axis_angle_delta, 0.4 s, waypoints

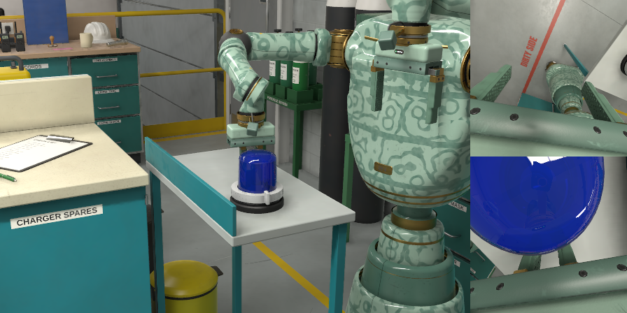R 483 -145 938, 0 0 -100, 92 -39 0, 23. L 500 310 1182, 0 0 -100, 0 -100 0, 110. Base. Camera 1392 985 1435, -58 -76 -30, -80 61 0

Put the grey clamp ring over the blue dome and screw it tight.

right position: -3.3 3.2 -0.2; rotation: 0.00 0.00 -1.00 39.7; gripper: 0.0
left position: 0.0 0.0 0.0
base: 0.0 0.0 0.0
